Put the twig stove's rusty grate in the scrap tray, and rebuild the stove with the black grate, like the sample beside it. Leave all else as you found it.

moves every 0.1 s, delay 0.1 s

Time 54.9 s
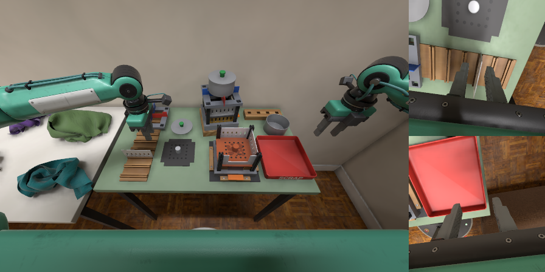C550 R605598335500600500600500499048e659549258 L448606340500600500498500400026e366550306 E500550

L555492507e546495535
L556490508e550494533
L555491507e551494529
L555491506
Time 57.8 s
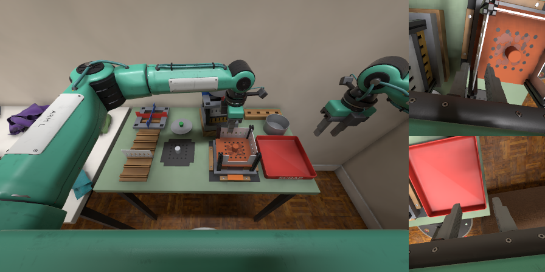C550 R605598335500600500600500499048e658549258 L524609351500600499498499400026e433550335 E500550

L500511499
L499505499
hold
hold
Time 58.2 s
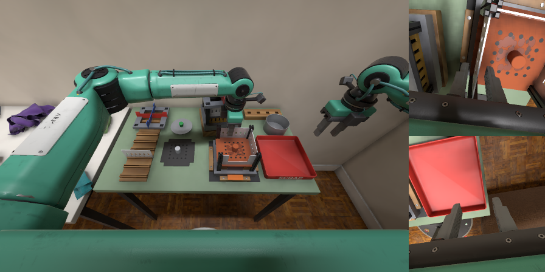C550 R605598335500600500600500499048e658549258 L524613351500600499498499400026e433553335 E500550

L499499499500500500474
hold
hold
hold
hold
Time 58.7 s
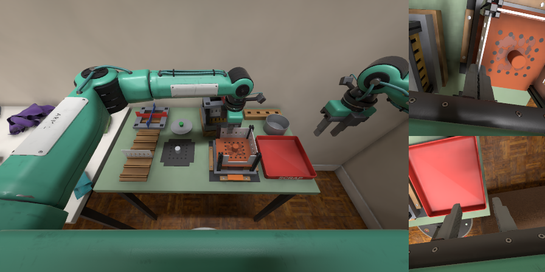C550 R605598335500600500600500499048e658549258 L524613351500600499498499400001e433553335 E500550

hold
L499489499
L499478498e502488500
L499469498e500481499
L499465499
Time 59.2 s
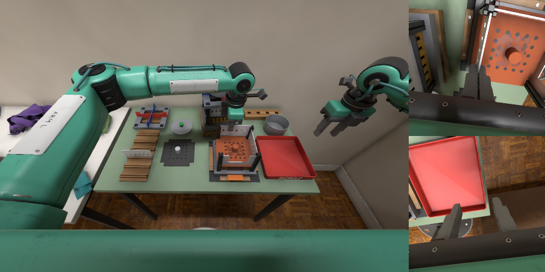C550 R605598335500600500600500499048e658549258 L524608351500600499498499400001e433551335 E500550

L499460499
L499453499
L494450498
L487447499e493474496
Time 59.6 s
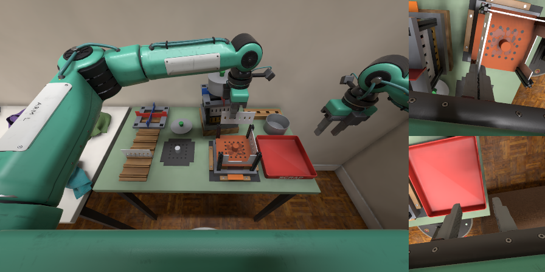C550 R605597335500600500600500499048e658549258 L524589351500600499498499400001e433541334 E500550

L473455500e480476495
L461468501e467485494
L450486503e458498494
L445502503e451506492
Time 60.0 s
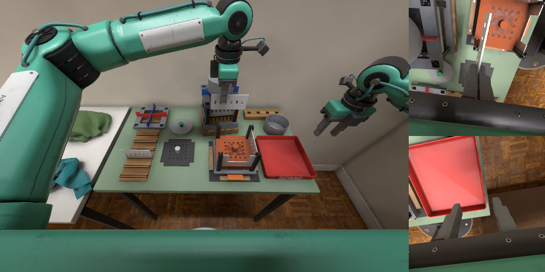C550 R605598335500600500600500499048e658549258 L514574352500600500498500400001e424532332 E500550

L445514503
L445519503
L446520503
L446520503
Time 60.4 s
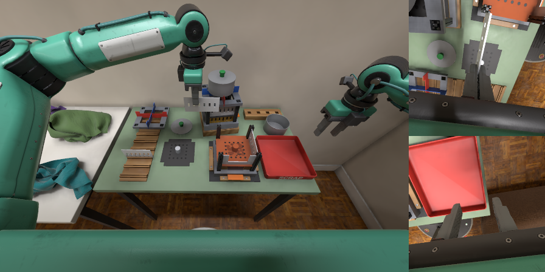C550 R605598335500600500600500499048e658549258 L489579353501600500498500400001e404536328 E500550

L446520503e457513481
L446520503e457513478
L447521503e459513476
L446521503
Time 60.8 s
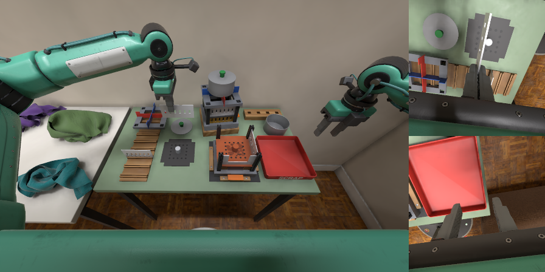C550 R605598335500600500600500499048e659549258 L466589355500600500498500400001e384543320 E500550

L446520503
L446521503
L447522502
L448525502e473510472
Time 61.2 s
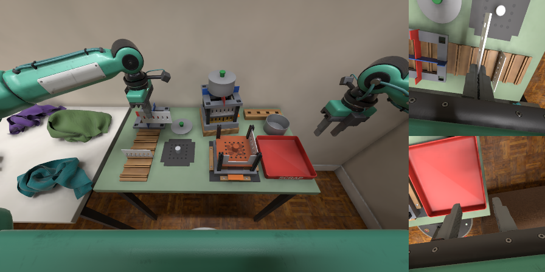C550 R605598335500600500600500499048e659549258 L444598357500600500498500400001e368549308 E500550

L454532503
L463538503
L474544501
L484544500
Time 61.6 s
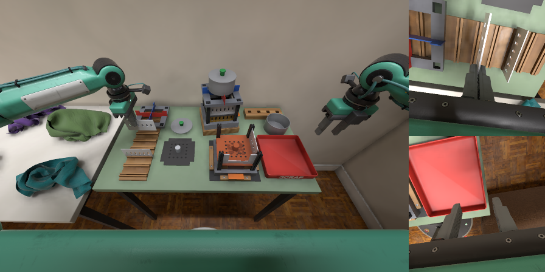C550 R605596335500600500600500499048e659549258 L426611358500600499498499400001e358553297 E500550

L492534500
L498521500
L500509499e502501502
hold
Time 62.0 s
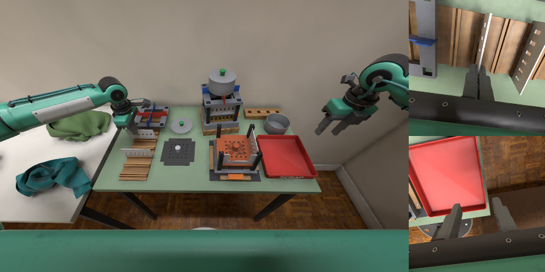C550 R605597335500600500600500499048e659549258 L423624358500600499498499400001e357559295 E500550

L500499499
hold
hold
hold
L501499499
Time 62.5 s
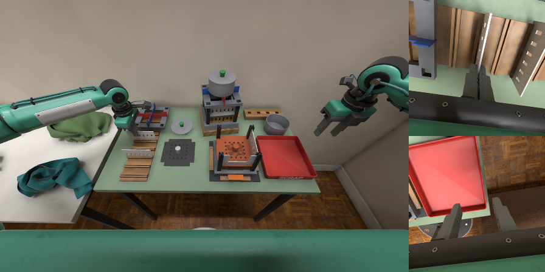C550 R605598335500600500600500499048e659549258 L423626358500600500498500400001e357560295 E500550

hold
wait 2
L501500500
L501501501
L501504500
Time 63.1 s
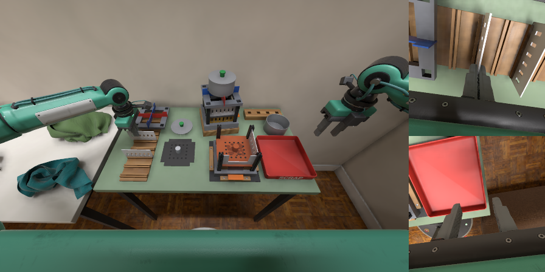C550 R605598335500600500600500499048e659549258 L423626358500600500498500400001e357560295 E500550

L500505498
L499505498
L499504499
hold
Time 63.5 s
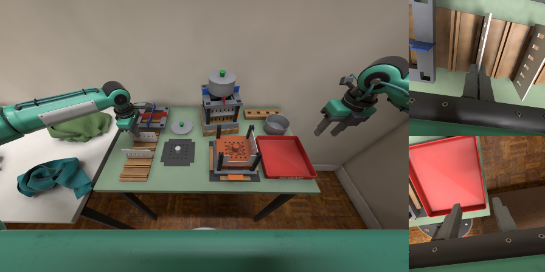C550 R605598335500600500600500499048e659549258 L424628358500600499498499400001e357561296 E500550

L500501500
L500501501
L500501502
hold
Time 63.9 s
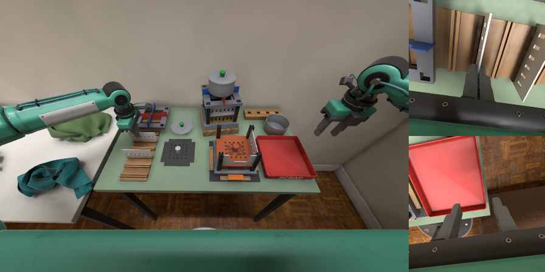C550 R605598335500600500600500499048e659549259 L424628359500600499498499400001e357561296 E500550

L499500501
L499500499
L499501498
hold
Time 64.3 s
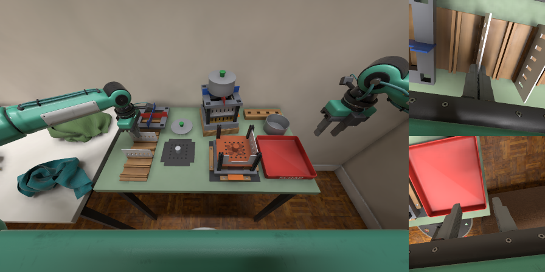C550 R605598335500600500600500499048e659549258 L424629359500600499498499400001e358561296 E500550

hold
hold
L500502499
L500504499500500500525
L500503499
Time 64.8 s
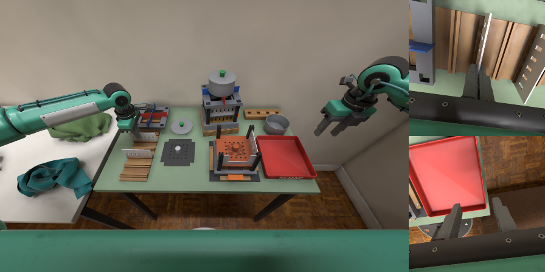C550 R605598335500600500600500499048e659549258 L424630359500600500498500400001e357562296 E500550

hold
hold
hold
hold
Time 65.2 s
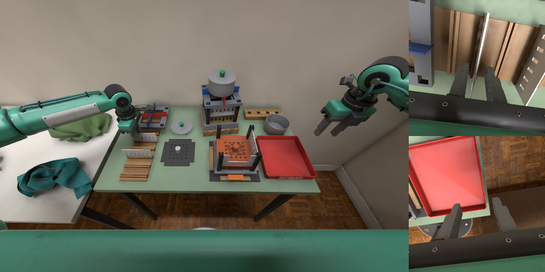C550 R605598335500600500600500499048e659549258 L424631359500600499498499400026e358562296 E500550

hold
hold
L500490499
L500479499
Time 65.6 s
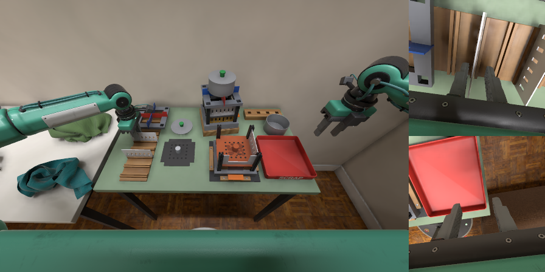C550 R605598335500600500600500499048e659549258 L424630359500600499498499400026e358562296 E500550

L502464498
L506456495e500482502
L518456491
L531464486
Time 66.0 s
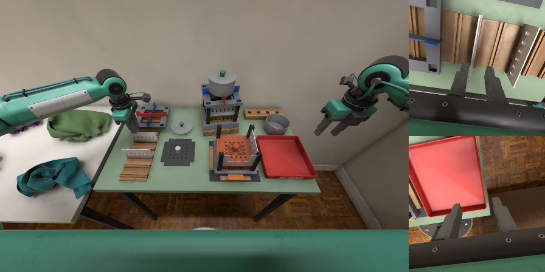C550 R606597335500600500600500499048e659549258 L426614358500600500498500400026e357556296 E500550

L541476482
L547486480
L548491479
L549490479e526494526
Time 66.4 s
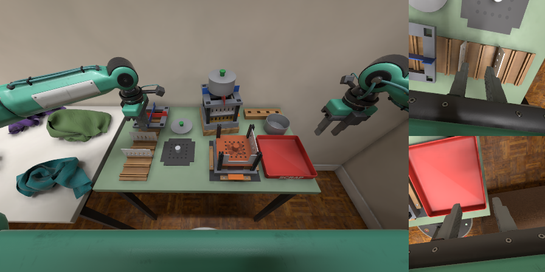C550 R605597335500600500600500499048e659549258 L443605350500600500498500400026e363552303 E500550

L548490478e526494525
L549491478e530493526
L548492478
L549490478
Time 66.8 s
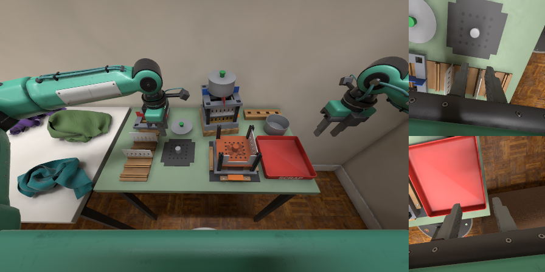C550 R605598335500600500600500499048e659549258 L464602342500600500498500400026e374550314 E500550

L548490479
L547491479
L547491479500500499500
L547490479e544492519
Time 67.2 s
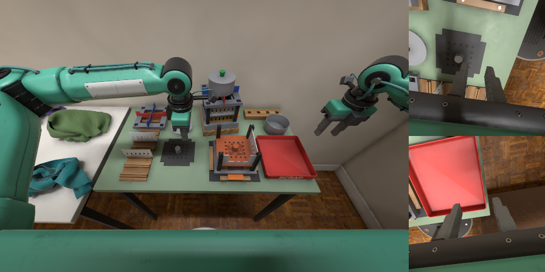C550 R605597335500600500600500499048e658549258 L485598333500600499498499400026e391548324 E500550

L547491479e548491517
L547491478e549493515
L547492478e550493512
L543494481
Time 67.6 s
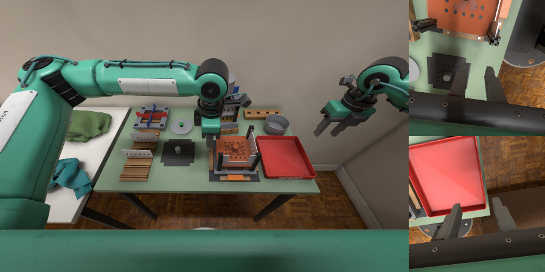C550 R605598335500600500600500499048e658549258 L505595324500600499498499400026e411545332 E500550

L534504484
L523514489
L511518494
L503515498
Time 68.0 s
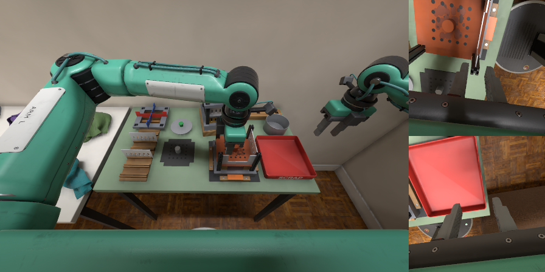C550 R605598335500600500600500499048e658549259 L518597319500600499498499400026e427545335 E500550

L499507499
hold
hold
hold
L499500499
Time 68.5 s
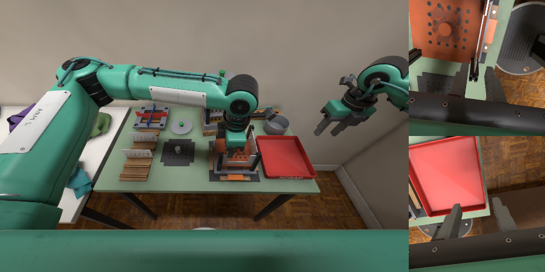C550 R605598335500600500600500499048e658549258 L519601319501600499498499400026e428547335 E500550

hold
L498501499
hold
hold
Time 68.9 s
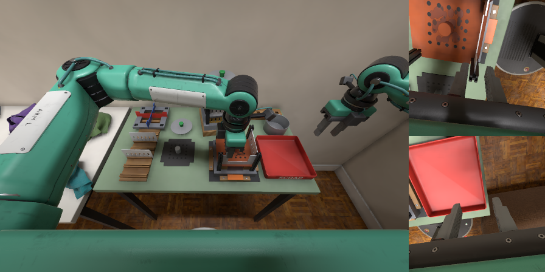C550 R605598335500600500600500499048e658549258 L519601319501600499498499400026e428547335 E500550

hold
L499506499
L498514499
L498519500
L498520500
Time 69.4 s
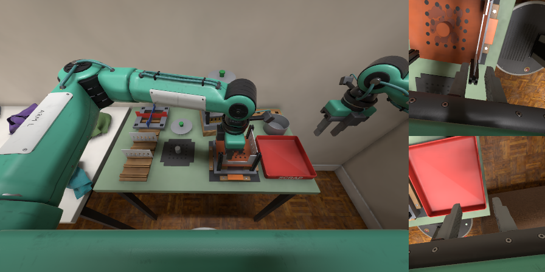C550 R605598335500600500600500499048e658549258 L518604319500600499498499400026e427549335 E500550

L498518500
L498514499
L499507499
hold
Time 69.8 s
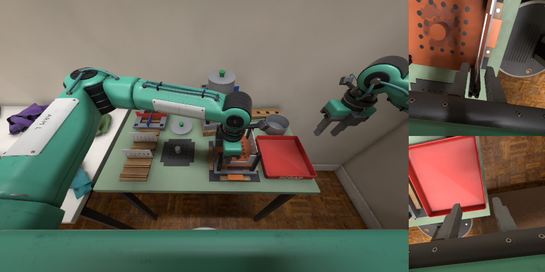C550 R605598335500600500600500499048e658549258 L518612319501600499498499400026e427554335 E500550

hold
L499499499500500500474
hold
hold
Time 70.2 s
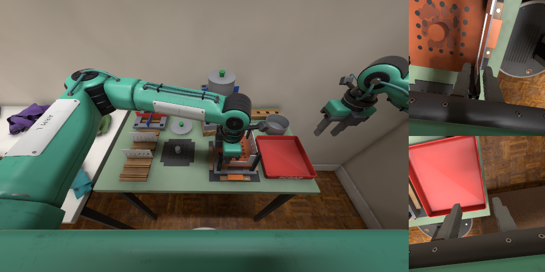C550 R605598335500600500600500499048e658549258 L518613319500600499498499400009e427554335 E500550

hold
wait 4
L500498499
hold
hold
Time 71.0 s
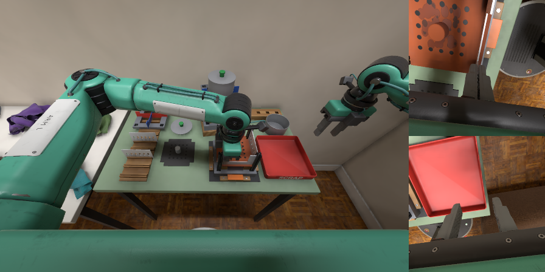C550 R605598335500600500600500499048e658549258 L518613319500600499498499400001e427554335 E500550

hold
L499490499
L499480499
L499472499e498483500
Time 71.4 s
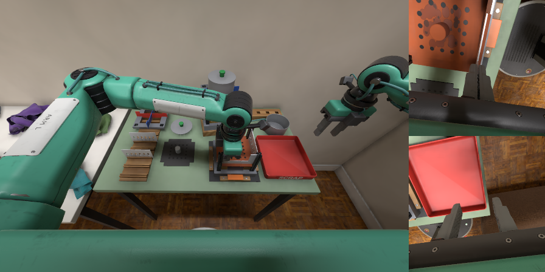C550 R605598335500600500600500499048e658549258 L518610319500600499498499400001e427553335 E500550

Re499500503 L499467498e501479499
L499463499
L499461498
L497453499
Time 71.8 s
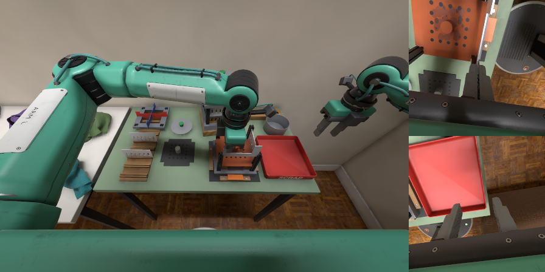C550 R605598335500600500600500499048e658549259 L518598319501600499498499400001e427545335 E500550

L493450497
L485451496
L475459495
L463477494e466488492
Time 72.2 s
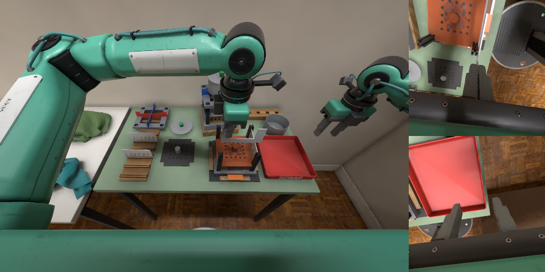C550 R605598335500600500600500499048e658549258 L514576318501600499498499400001e425535333 E500550

L454494494
L451509494
L451518494
L451522495
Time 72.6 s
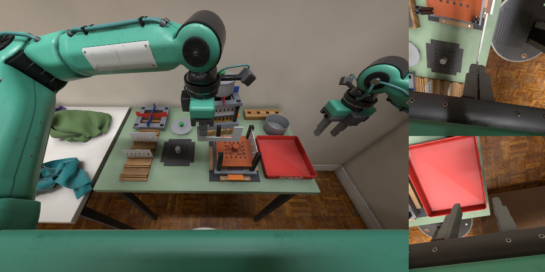C550 R605598335500600500600500499048e658549259 L495575316501600500498500400001e408534329 E500550

L451522497
L450523499
L449523501
L450522502
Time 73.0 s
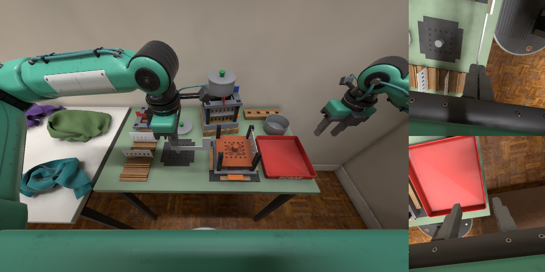C550 R605598335500600500600500499048e659549258 L475585315501600500498500400001e386543321 E500550

L450522503e454516464
L451522505e456514461
L452522506e459515459
L451522507e462513457
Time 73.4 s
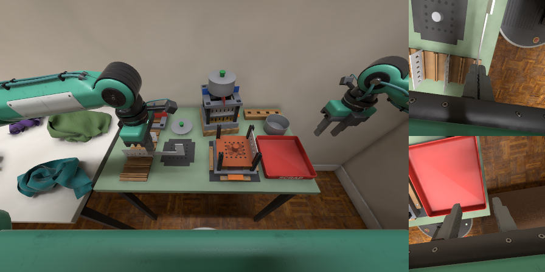C550 R605598335500600500600500499048e659549258 L454595317500600499498499400001e366551306 E500550

L451523509
L451522510
L453522510
L455526511
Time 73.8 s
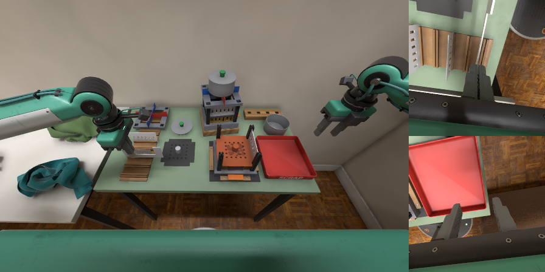C550 R605598335500600500600500499048e659549258 L434605321500600499498499400001e351556287 E500550

L460531510
L471536507
L482538504
L492530502
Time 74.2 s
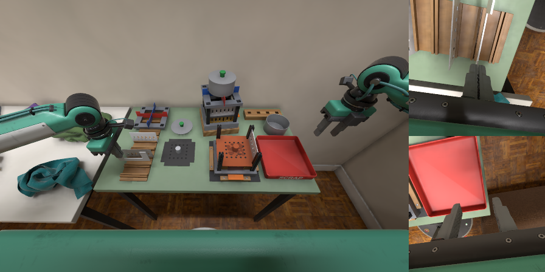C550 R606598335500600500600500499048e659549259 L419619325500600499498499400001e344559273 E500550

L497519500
L500508499
hold
hold
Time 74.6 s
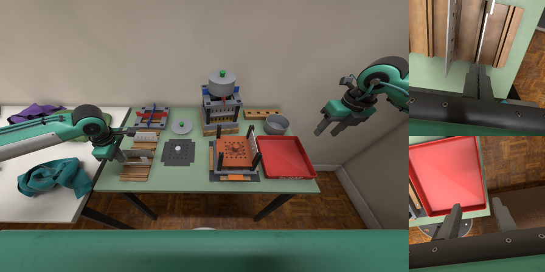C550 R605598335500600500600500499048e659549259 L418627325500600499498499400001e344562272 E500550

hold
hold
hold
L501499500
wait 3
L498499499501500500500
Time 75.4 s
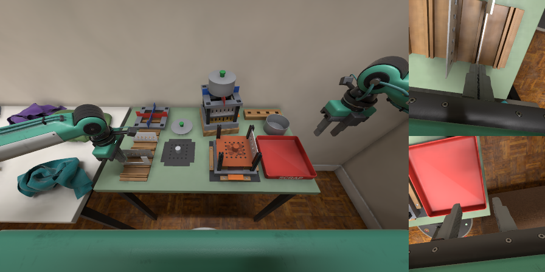C550 R605598335500600500600500499048e659549259 L418626326500600499498499400001e344562272 E500550

L497499500
L497502499
L499505498
L500505498
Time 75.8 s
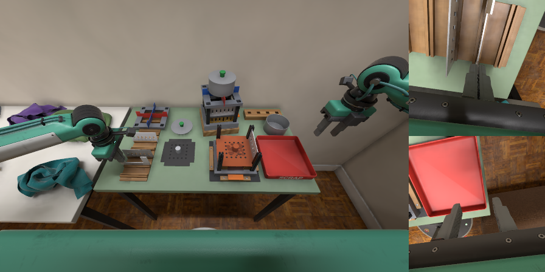C550 R605598335500600500600500499048e659549259 L417627326500600500498500400001e344562271 E500550

L500503499
L500502500
hold
L500500501
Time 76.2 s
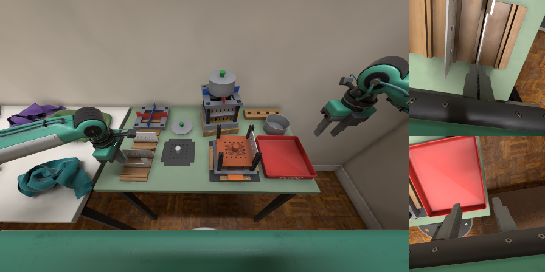C550 R605598335500600500600500499048e659549259 L417628326500600500498500400001e344563271 E500550

hold
L499501501
hold
L500500499
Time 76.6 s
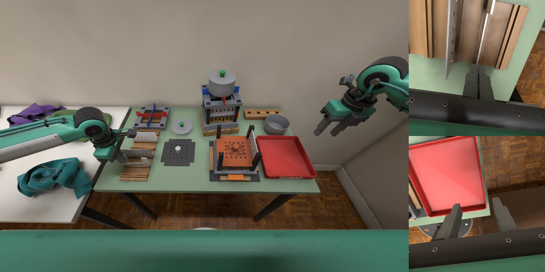C550 R605598335500600500600500499048e659549259 L417629326500600500498500400001e344563272 E500550

L500500498
L500500498
hold
hold
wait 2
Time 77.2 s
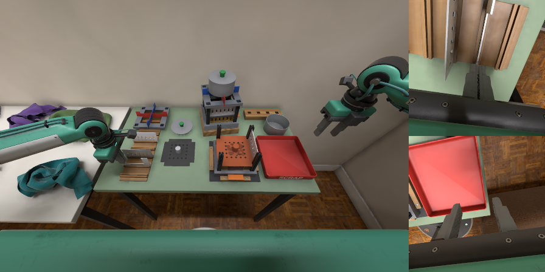C550 R605598335500600500600500499048e659549259 L417629326500600500498500400001e344563271 E500550

hold
L500502499e501497503
L500505499500500500525
L500504499
hold
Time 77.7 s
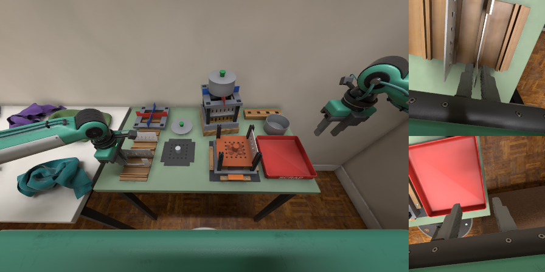C550 R605598335500600500600500499048e659549259 L417630326500600500498500400023e344562272 E500550

hold
hold
hold
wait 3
L500489499
